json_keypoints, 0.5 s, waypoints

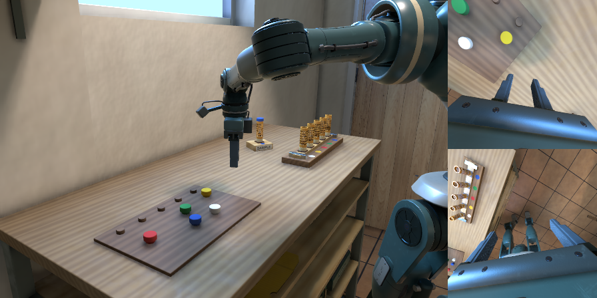R 399 -120 377, 0 0 -100, 0 -100 0, 110. L 186 535 93, 1 0 -100, 98 -19 1, 38. Base. Camera -690 648 392, 95 -9 -29, -10 -100 0
{"right": {"points": [399.1, -120.5, 496.9, 399.2, -55.4, 377.0, 399.0, -185.4, 376.8]}, "left": {"points": [184.1, 535.9, 213.0, 214.2, 530.0, 93.4, 156.9, 540.8, 92.7]}, "base": [0.0, 0.0, 0.000]}

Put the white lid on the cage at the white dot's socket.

{"right": {"points": [399.0, -120.7, 496.7, 399.2, -55.6, 376.8, 398.9, -185.6, 376.6]}, "left": {"points": [59.9, 593.6, 182.4, 89.6, 588.0, 62.6, 32.2, 598.8, 62.1]}, "base": [-0.2, 0.0, 0.000]}
